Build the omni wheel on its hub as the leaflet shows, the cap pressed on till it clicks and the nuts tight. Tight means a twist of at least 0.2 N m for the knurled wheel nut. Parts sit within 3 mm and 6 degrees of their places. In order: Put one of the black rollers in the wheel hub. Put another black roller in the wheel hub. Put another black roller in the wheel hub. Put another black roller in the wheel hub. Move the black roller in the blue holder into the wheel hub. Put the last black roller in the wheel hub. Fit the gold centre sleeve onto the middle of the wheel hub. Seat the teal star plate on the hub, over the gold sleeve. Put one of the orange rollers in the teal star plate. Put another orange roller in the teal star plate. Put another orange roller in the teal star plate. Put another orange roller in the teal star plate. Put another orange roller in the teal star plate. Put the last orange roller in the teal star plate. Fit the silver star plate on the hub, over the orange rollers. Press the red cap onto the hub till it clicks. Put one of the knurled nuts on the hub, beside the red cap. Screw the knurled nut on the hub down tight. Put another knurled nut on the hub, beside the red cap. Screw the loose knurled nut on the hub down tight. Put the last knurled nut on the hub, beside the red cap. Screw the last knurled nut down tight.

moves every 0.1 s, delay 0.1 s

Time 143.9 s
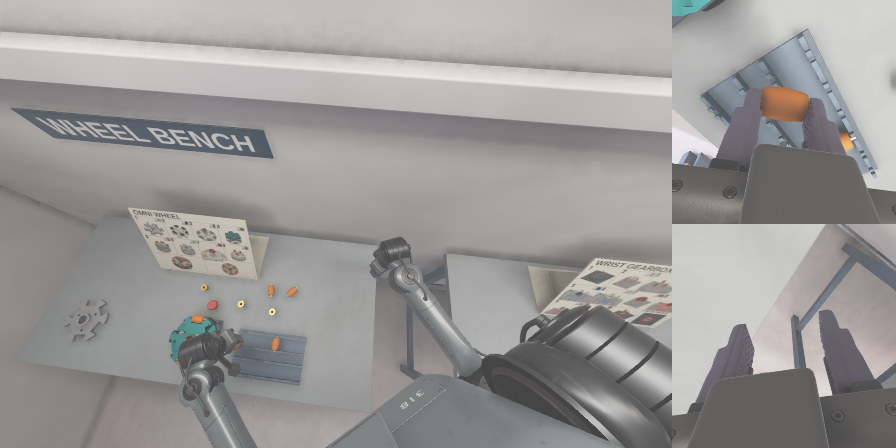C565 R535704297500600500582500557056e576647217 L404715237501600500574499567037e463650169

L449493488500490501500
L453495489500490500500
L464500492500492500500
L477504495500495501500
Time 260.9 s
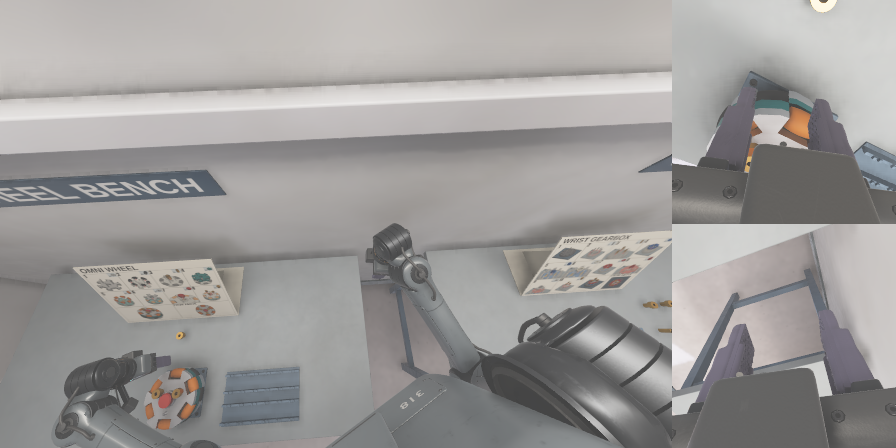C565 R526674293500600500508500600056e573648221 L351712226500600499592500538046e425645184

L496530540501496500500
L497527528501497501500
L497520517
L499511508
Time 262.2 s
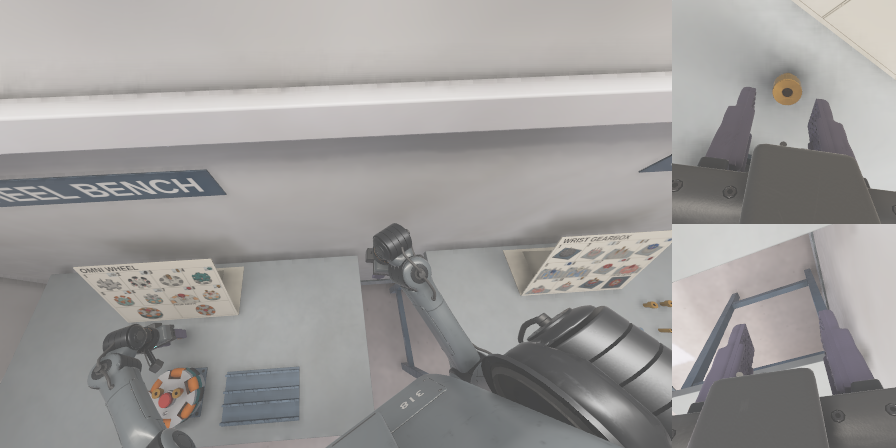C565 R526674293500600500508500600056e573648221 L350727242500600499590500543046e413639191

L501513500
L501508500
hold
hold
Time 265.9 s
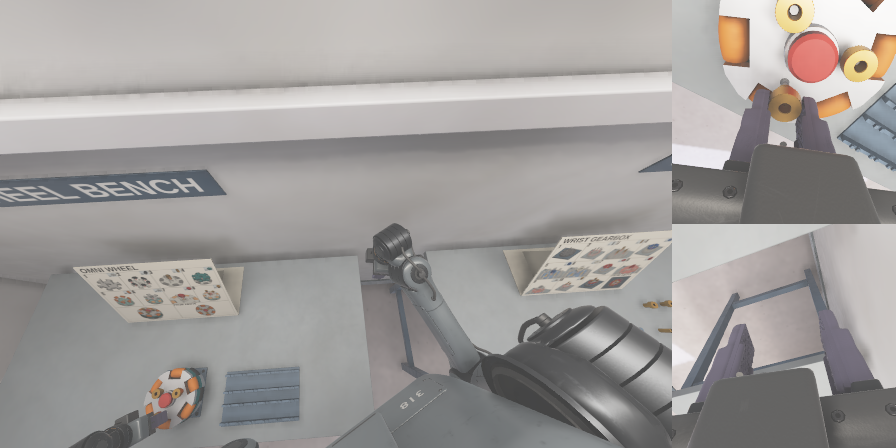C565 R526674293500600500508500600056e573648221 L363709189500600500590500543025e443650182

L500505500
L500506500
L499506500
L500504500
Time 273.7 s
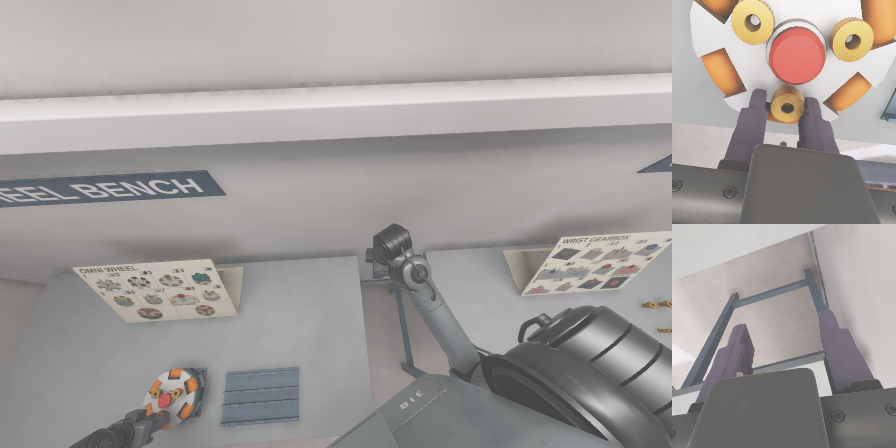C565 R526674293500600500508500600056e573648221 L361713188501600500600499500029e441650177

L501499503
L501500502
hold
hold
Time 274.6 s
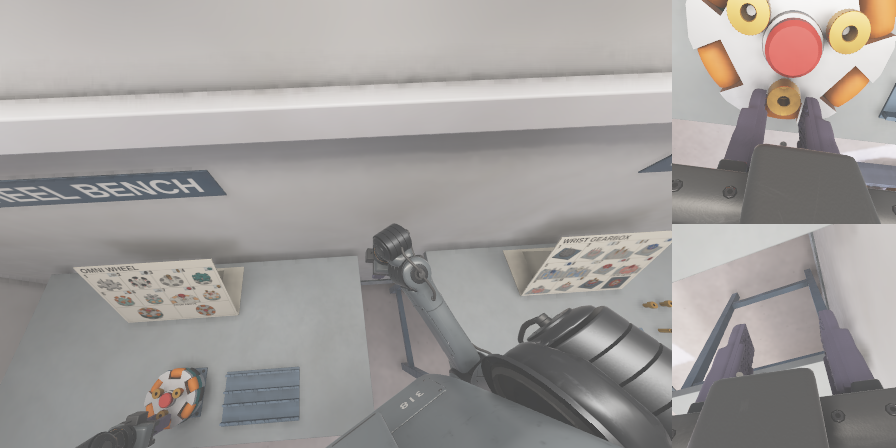C565 R526674293500600500508500600056e573648221 L362713188500600501600500501029e443650178

L498501515
L494501505
L494500490
L498500481
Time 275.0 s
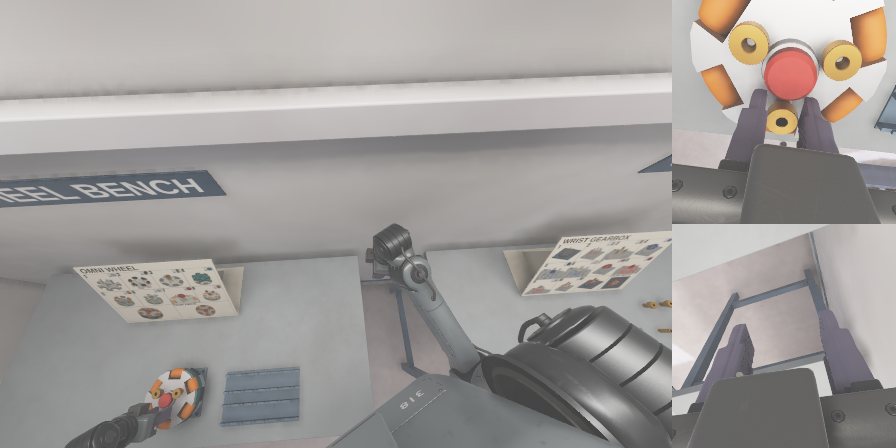C565 R526674293500600500508500600056e573648221 L361713192500600500600500501029e441650178

L502499484500500501500
L506499495
L506500510
L502501520
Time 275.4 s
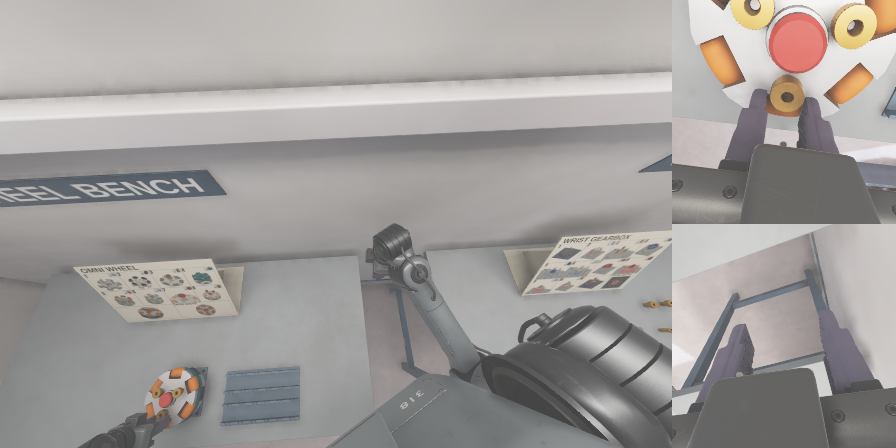C565 R526674293500600500508500600056e573648221 L362713187500600501600500501029e443650177

L498501515
L494501504
L494500490
L498499481
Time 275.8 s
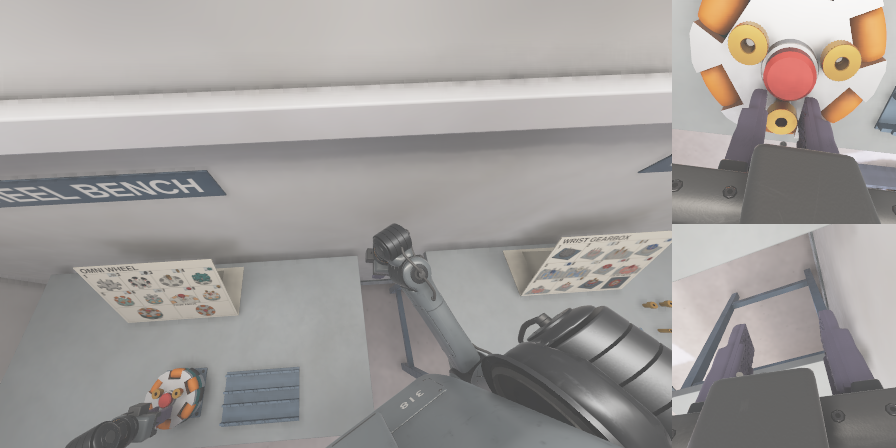C565 R526674293500600500508500600056e573648221 L361713192500600501600500501029e442650177

L502498485
L506499495
L506500510
L502501519
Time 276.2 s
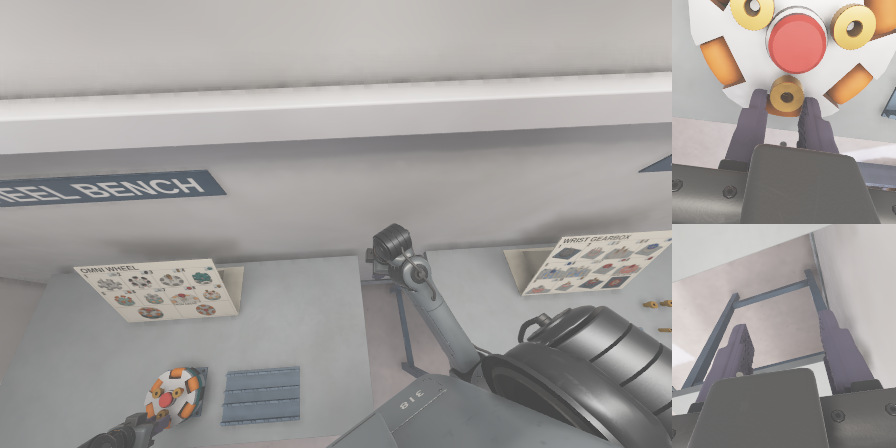C565 R526674293500600500508500600056e573648221 L362713187500600501600500501029e443650177

L498501516
L494501505
L494500490
L498499481
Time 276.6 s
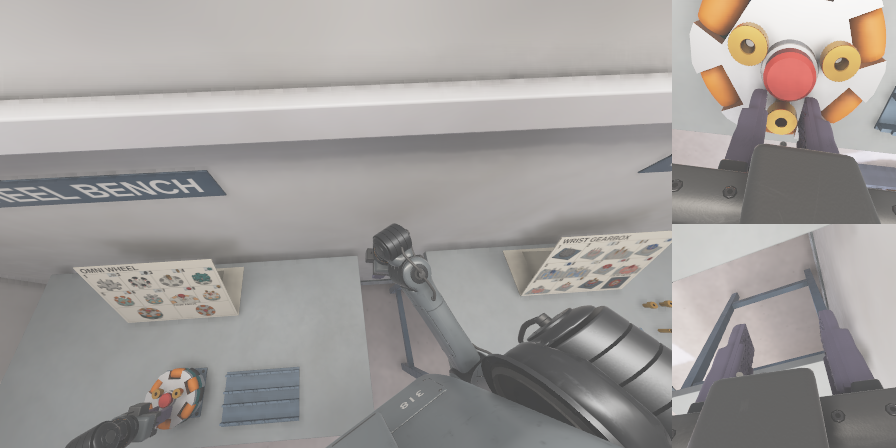C565 R526674293500600500508500600056e573648221 L362713192500600501600500501029e442650177

L502499485
L506499495
L506500510
L502501519
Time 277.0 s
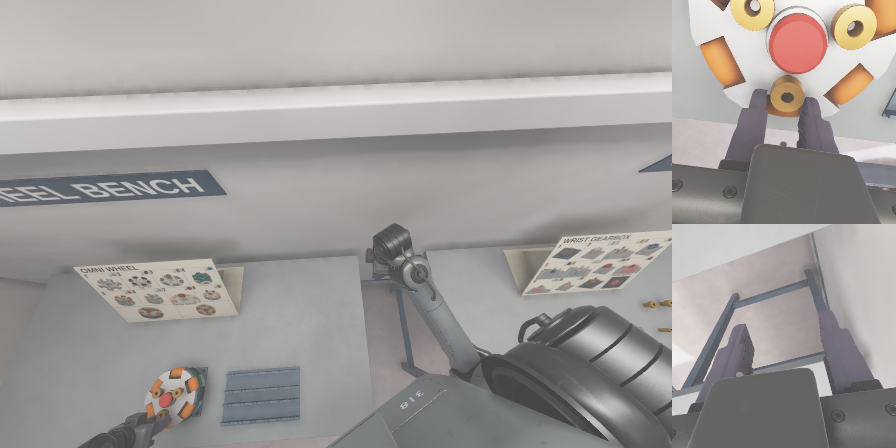C565 R526674293500600500508500600056e573648221 L362713187500600501600500501029e443650177

L498501515
L494500504
L494500490
L498500481
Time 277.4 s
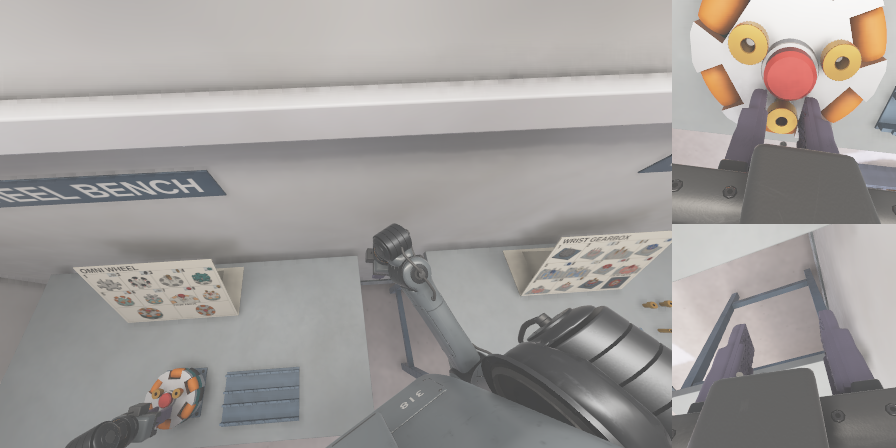C565 R526674293500600500508500600056e573648221 L361713192500600500600500501029e442650177

L502499485
L506499495
L506500510
L502500519
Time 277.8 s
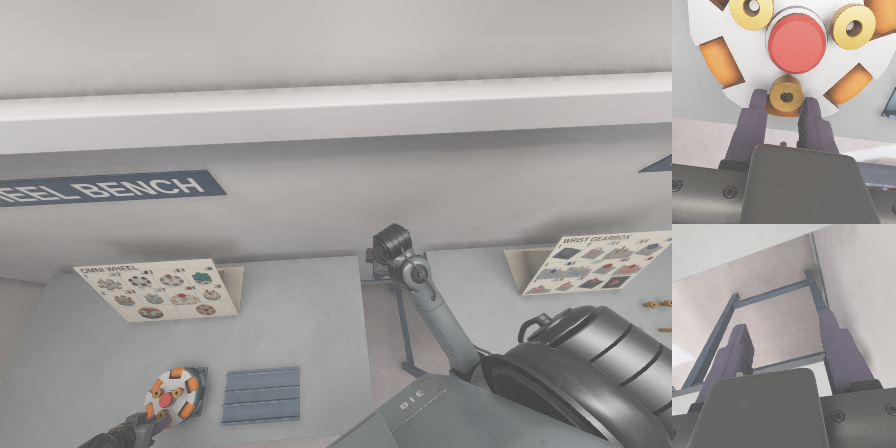C565 R526674293500600500508500600056e573648221 L362713187500600501600500501029e443650177

L498501515
L494501505
L494500490
L497499481
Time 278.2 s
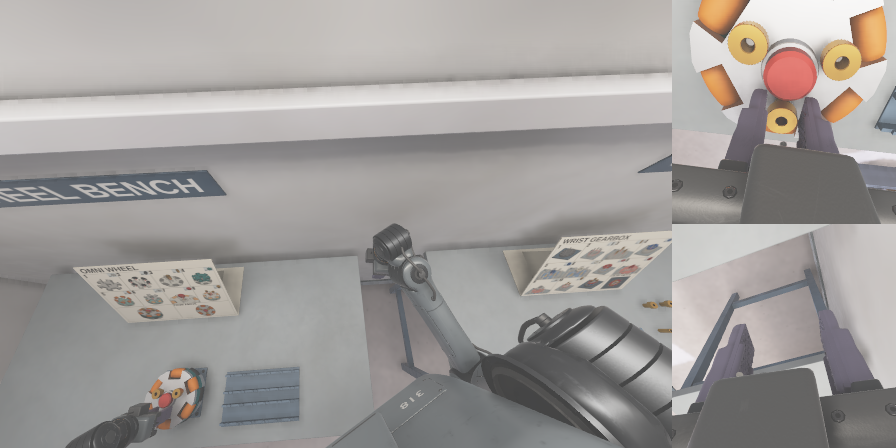C565 R526674293500600500508500600056e573648221 L362713192500600500600500501029e442650177

L502499485
L506499495
L506500510
L502500519
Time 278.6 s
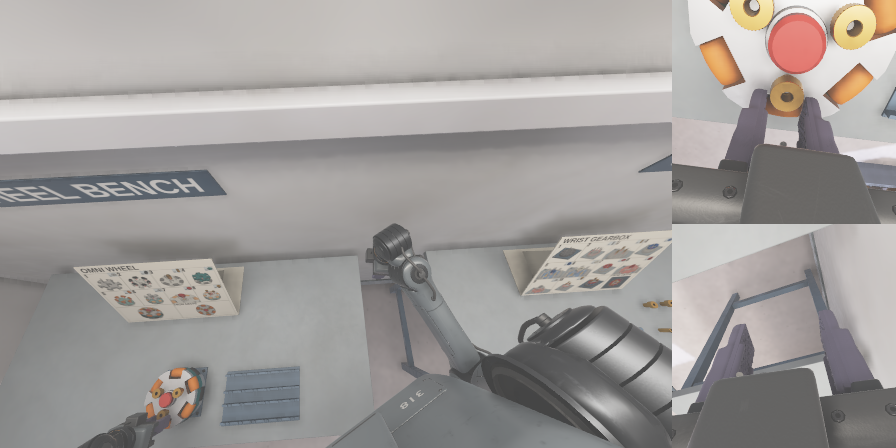C565 R526674293500600500508500600056e573648221 L362713187500600501600500501029e443650177

L498501515
L494501505
L494500490
L498499481
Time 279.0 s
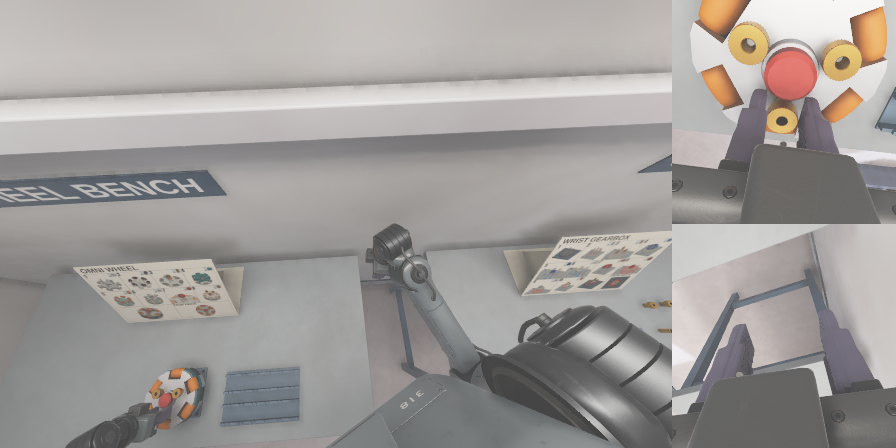C565 R526674293500600500508500600056e573648221 L362713192500600500600500501029e442650177

L502499485
L506499495
L506500510
L502501519
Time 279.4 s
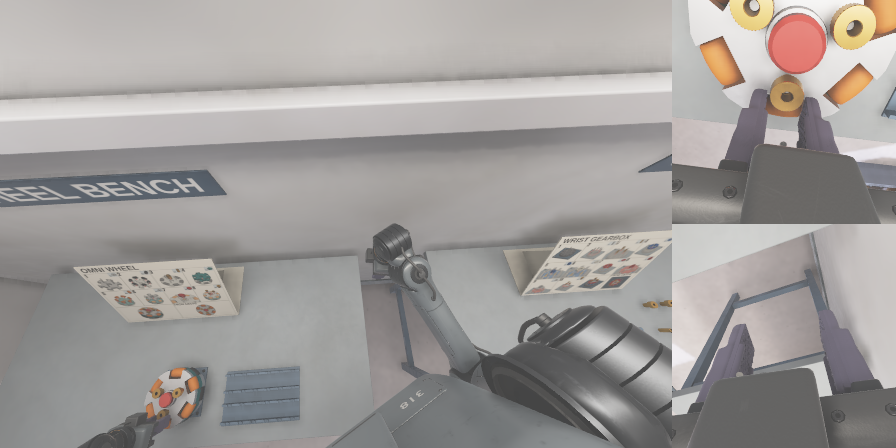C565 R526674293500600500508500600056e573648221 L362713187500600501600500501029e443650177

L498501515
L494501504
L494500490
L497499482
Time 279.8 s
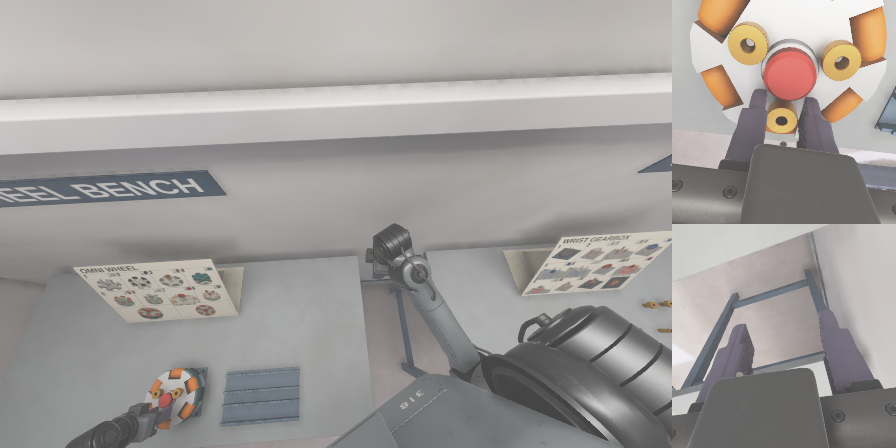C565 R526674293500600500508500600056e573648221 L362713192500600500600500501029e442650177

L499499488
L501499498
L501499502
hold
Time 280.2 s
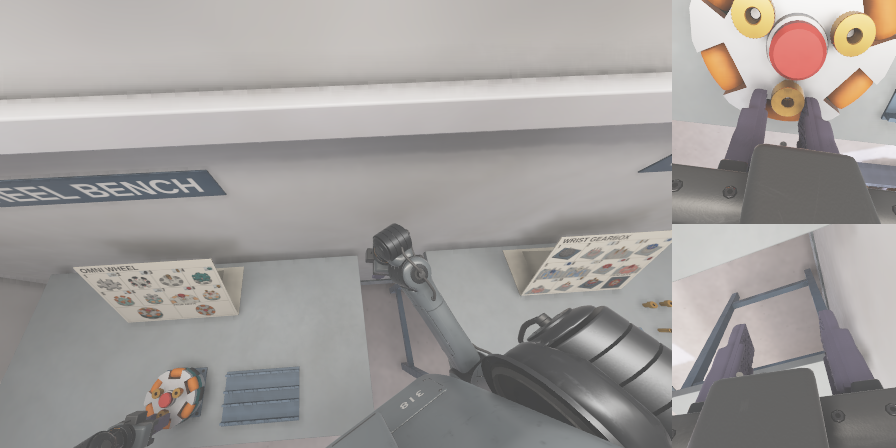C565 R526674293500600500508500600056e573648221 L362713188500600501600500501029e442650177

L501500500
hold
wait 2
L502500498
L505500497
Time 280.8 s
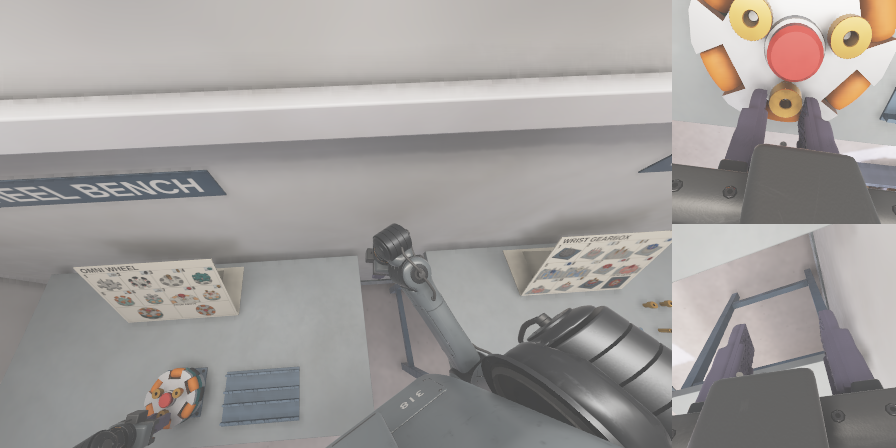C565 R526674293500600500508500600056e573648221 L362713188500600501600500501029e443650177

L504500507499500499500
L502501516499500499500
L498501515
L494501504
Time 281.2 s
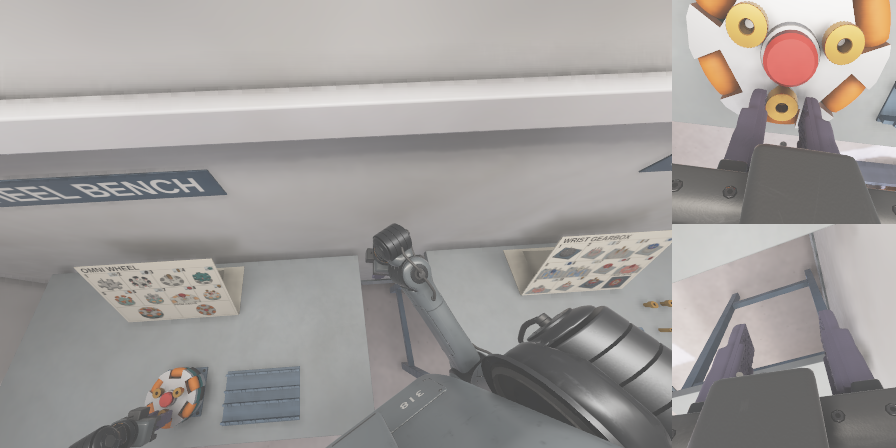C565 R526674293500600500508500600056e573648221 L363713191500600500600500501029e443650178

L494500490
L497499481
L502499485
L506499495
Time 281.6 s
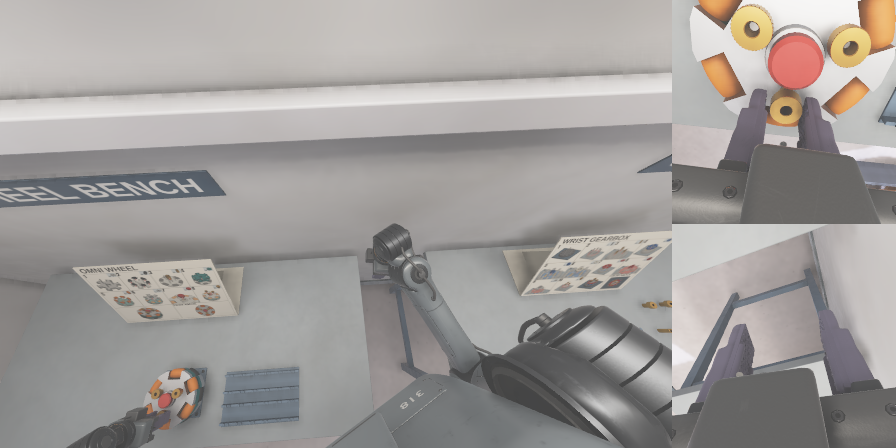C565 R526674293501600500508500600056e573648221 L361713189501600500600499501029e441650177

L506500510
L502501519
L498501515
L494501506
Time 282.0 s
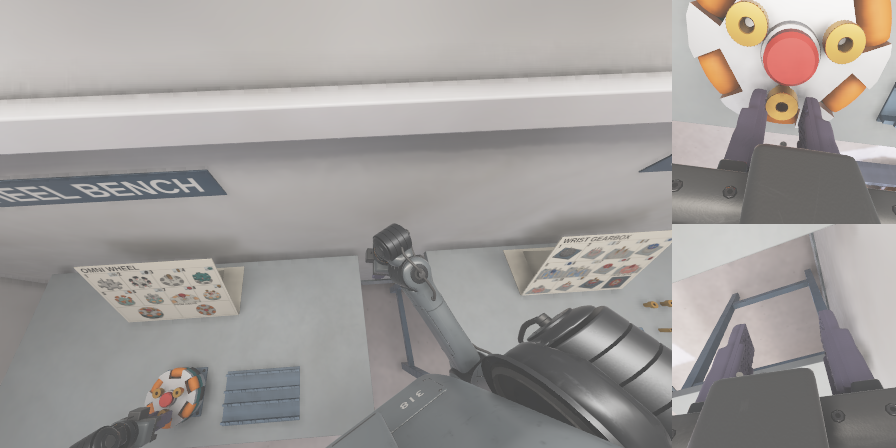C565 R526674293500600500508500600056e573648221 L363713190500600500600500501029e443650177

L494500491
L497499481
L500499486
L502499497
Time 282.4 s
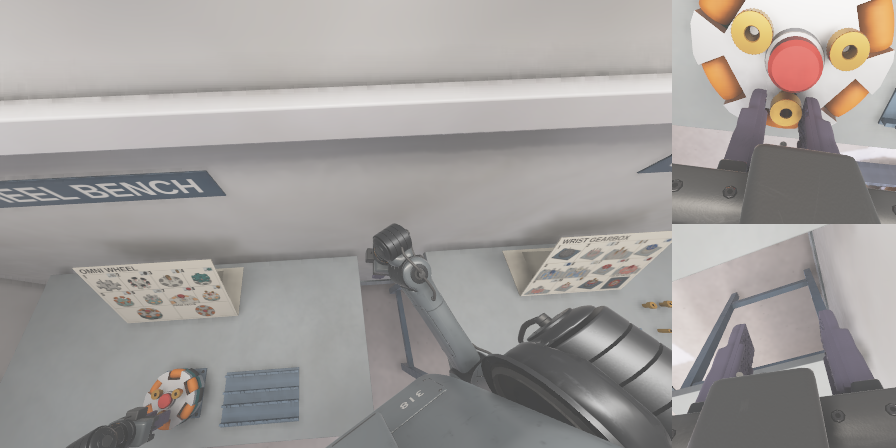C565 R526674293501600500508500600056e573648221 L361713189501600500600499501029e441650177

hold
hold
hold
L500500501
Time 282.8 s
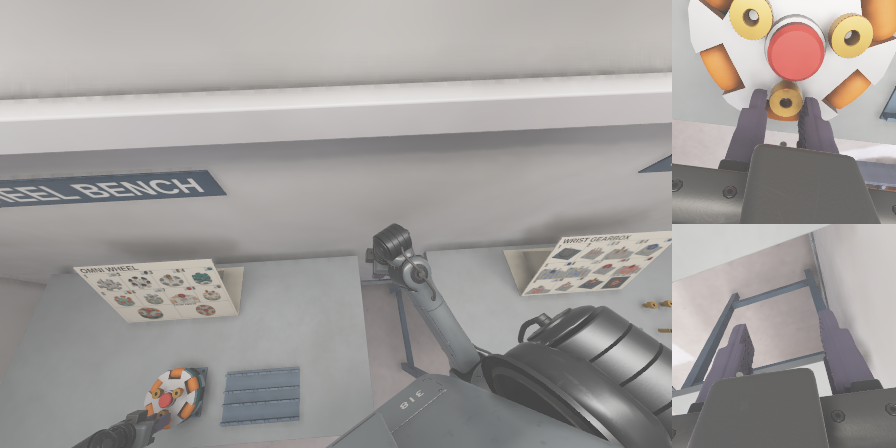C565 R526674293500600500508500600056e573648221 L362713188500600500600500501029e442650177

hold
hold
L502500501500480500505
L503500501500459500500
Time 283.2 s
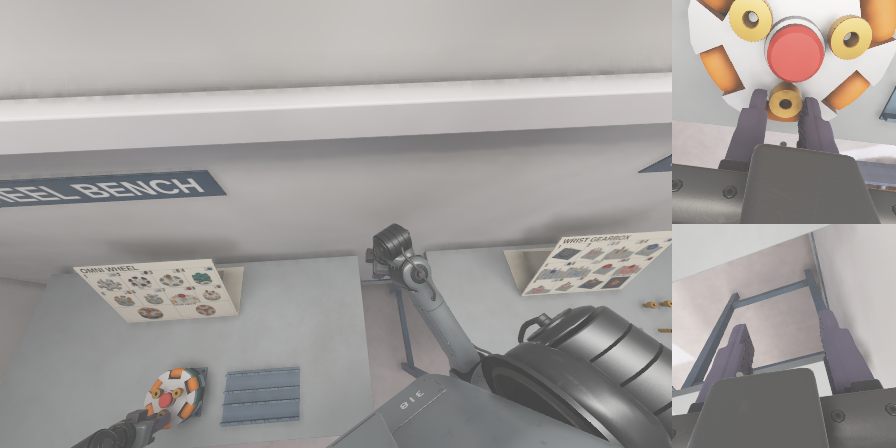C565 R526674293500600500508500600056e573648221 L362713189500600500600500505029e442650177

L504501502500453500500
L503500502500456500476
L502500501500473500500
L501500500500491501500
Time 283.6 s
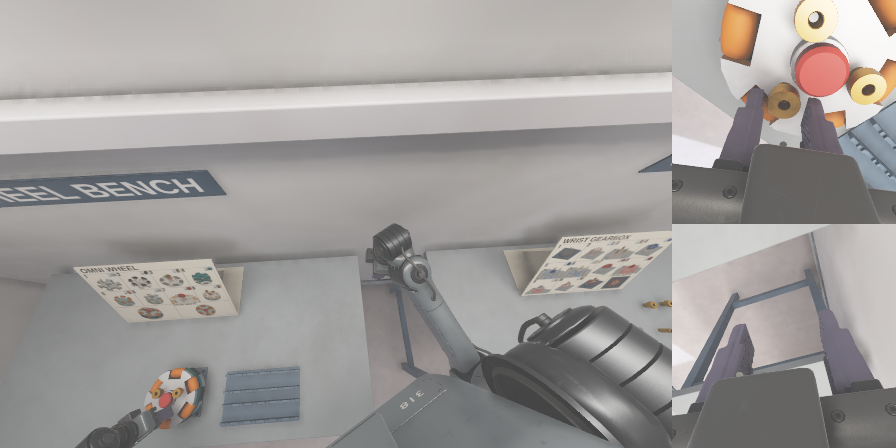C565 R526674293500600500508500600056e573648221 L363713189500600500576499565034e448651179

hold
L500500500500500500500
hold
hold
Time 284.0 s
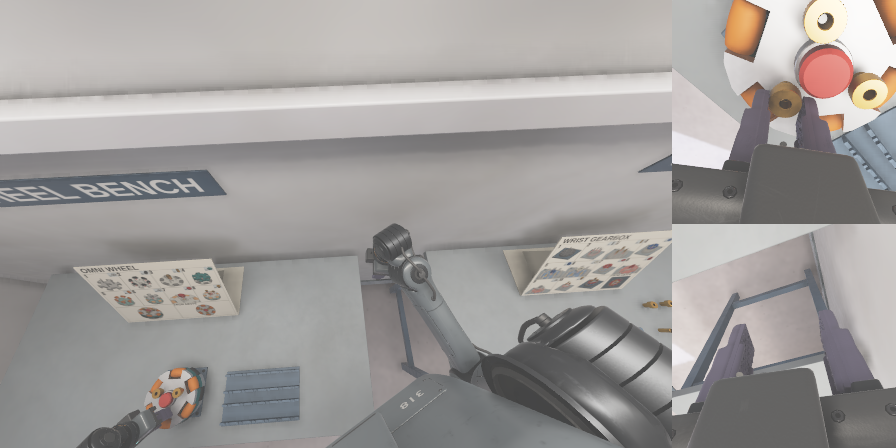C565 R526674293500600500508500600056e573648221 L363713189500600500574500568025e449651178

hold
L499500500500514499500
L498500500500528499500
L497500500500532500500
L498500500500532500500e487499498
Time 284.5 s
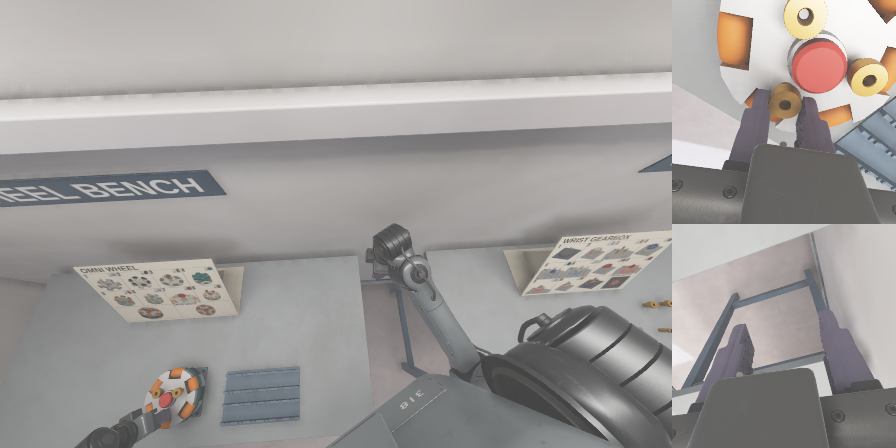C565 R526674293500600500508500600056e573648221 L363713189500600500589500546025e447651179

L498500499500532500500
L498500499500533500500
L498500500500533500500
L498500500500533500500e492498497
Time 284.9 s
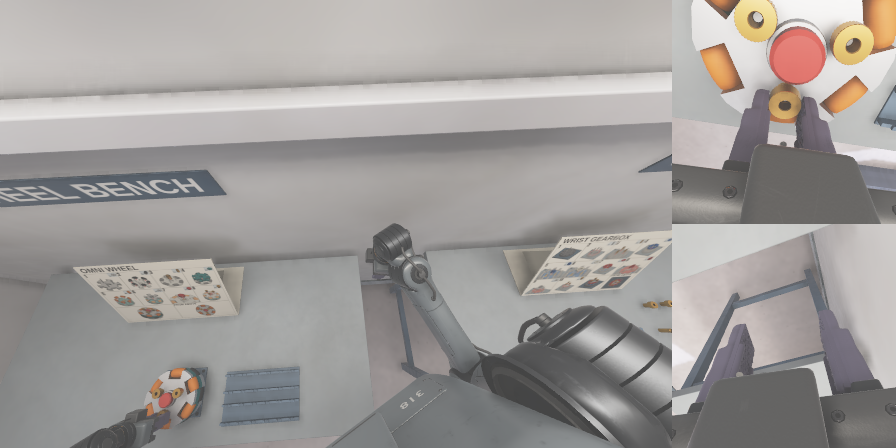C565 R526674293500600500508500600056e573648221 L362713189500600500600500500025e442650178

L498500500500533500500e496499498
L498500501500532500500e498500498
L498500501500532500500e499500499
L498500501500531500500
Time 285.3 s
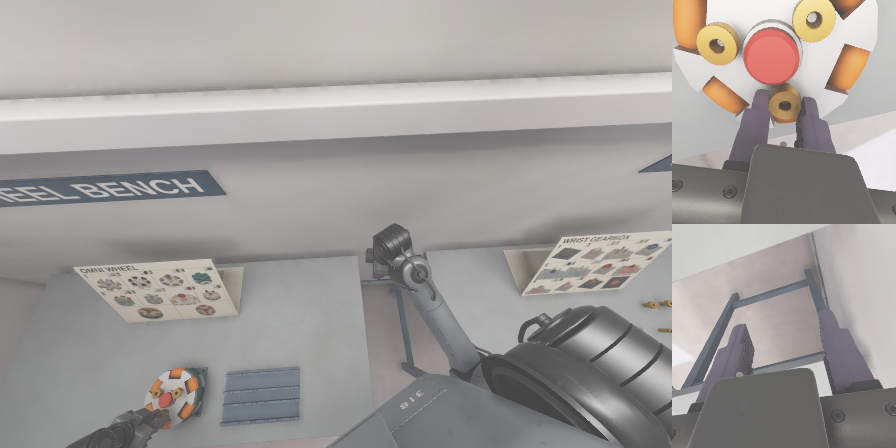C565 R526674293500600500508500600056e573648221 L361713189501600500588499453025e440650177

L498500501501519500500
L499500500501507500514
L499500500500501501508
hold
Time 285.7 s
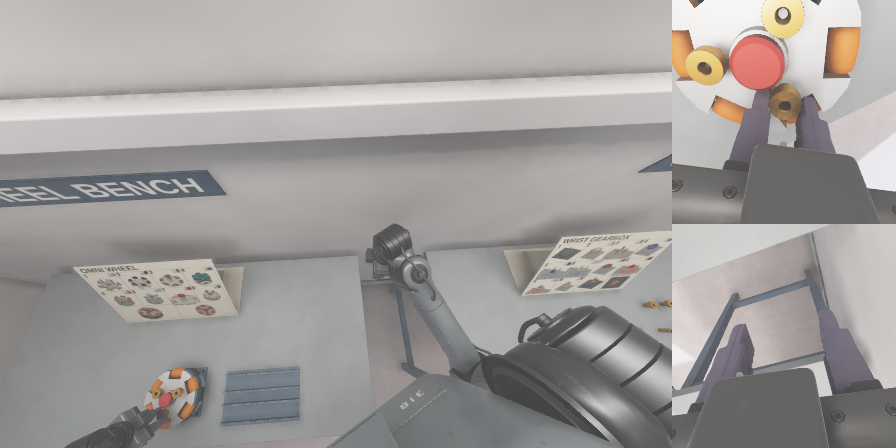C565 R526674293500600500508500600056e573648221 L361713189501600500575500434025e438649177

hold
hold
hold
hold
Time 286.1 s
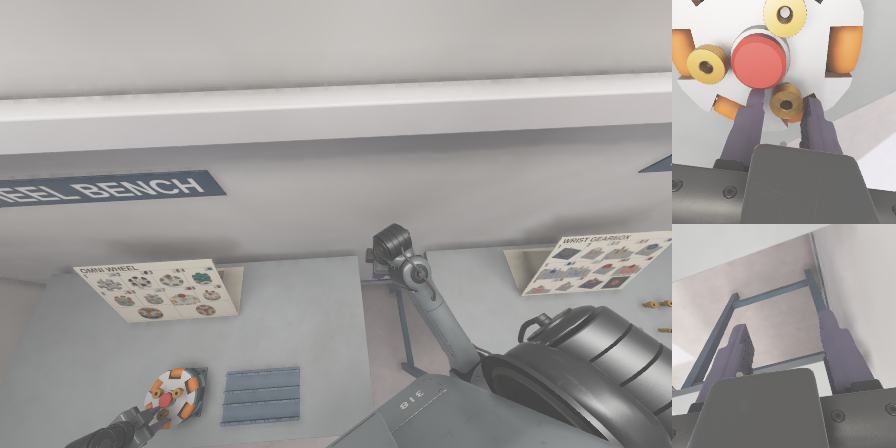C565 R526674293500600500508500600056e573648221 L361713189500600500575500434033e438649176

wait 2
L500491500e505501517
L500481498500499500540e508501530
L501477488500495500540e509500530
L503478472500490500540e507499524
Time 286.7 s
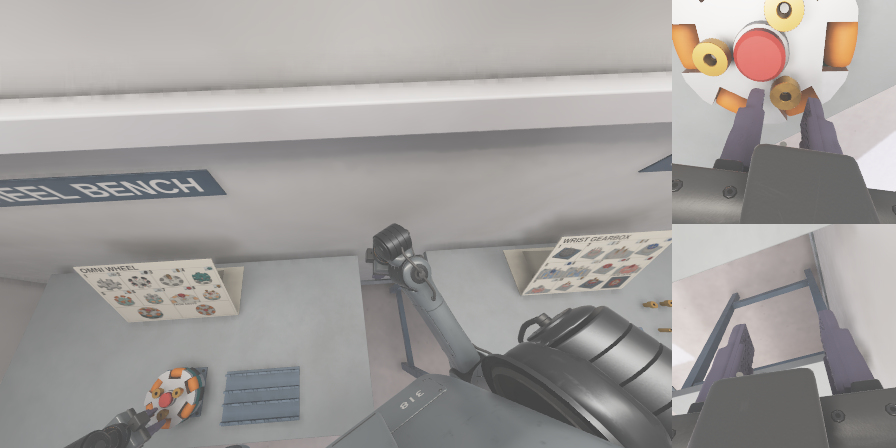C565 R526674293500600500508500600056e573648221 L361709189500600500575500434033e440650183

L506486461499486500540
L506494457499484500540
L506497455500484500527
L504497458500484500500
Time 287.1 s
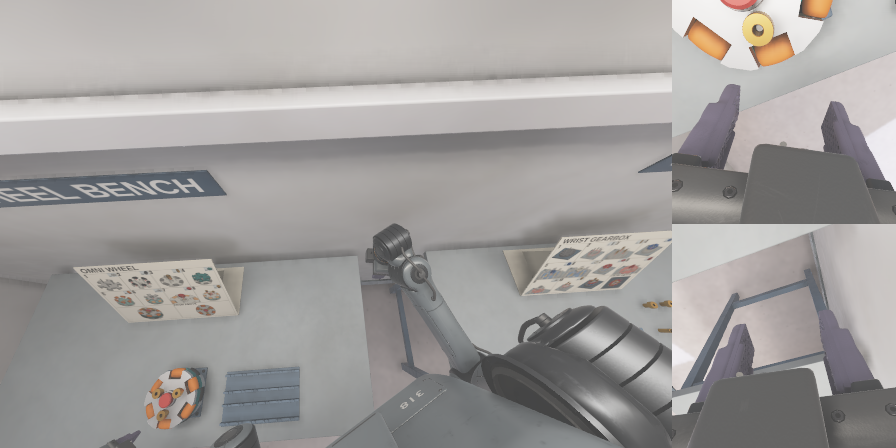C565 R526674293500600500508500600056e573648221 L362703174500600500587500450077e443649189

L503498468499488500500
L503498479499492500500
L502499489
L500500497500499500500
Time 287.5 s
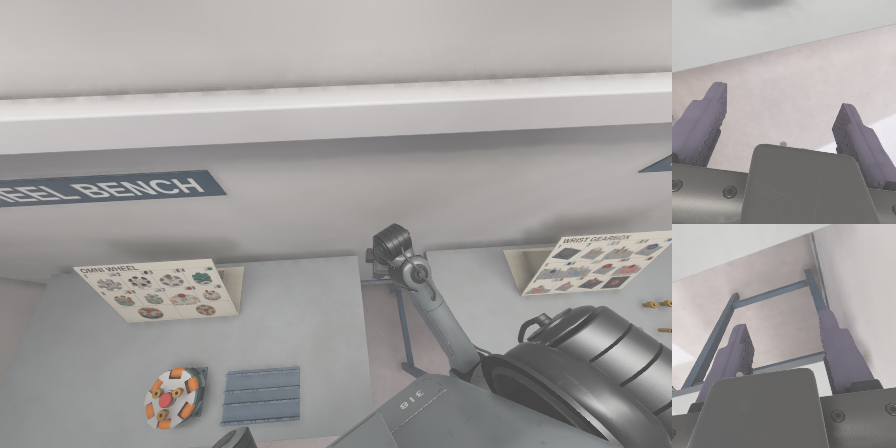C565 R526674293500600500508500600056e573648221 L364701160500600500594500467090e442649187

hold
hold
hold
hold
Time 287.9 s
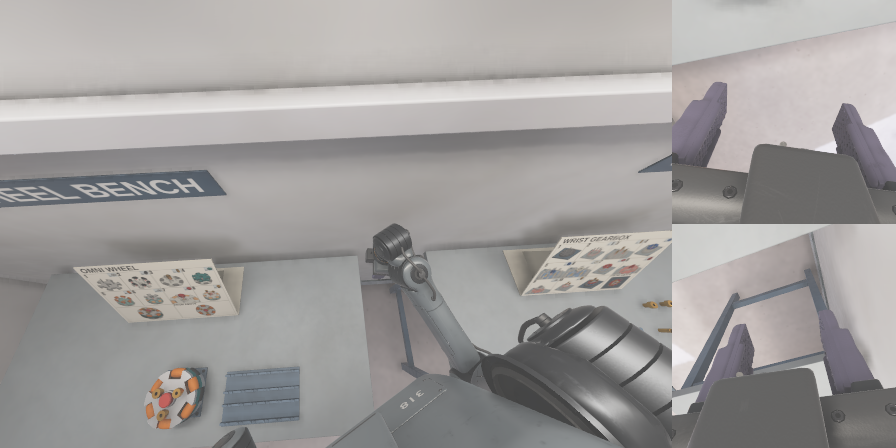C565 R526674293500600500508500600056e573648221 L364702159500600500595500468090e441649187

hold
hold
hold
hold
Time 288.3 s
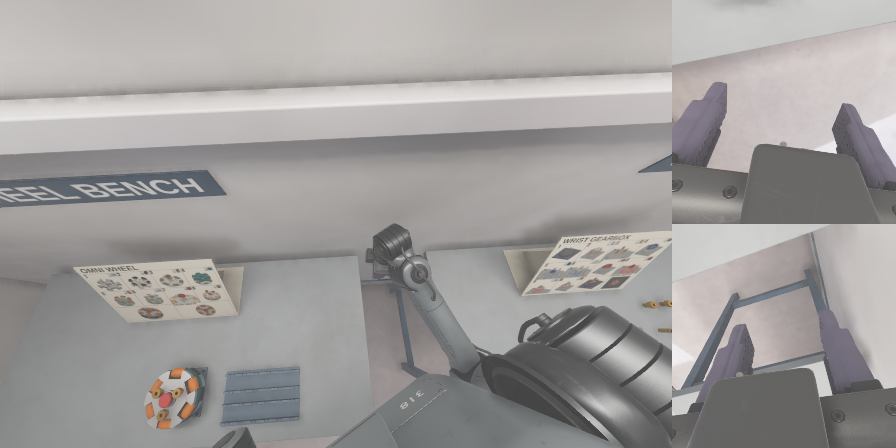C565 R526674293500600500508500600056e573648221 L364702159500600500595500468090e441649187

done
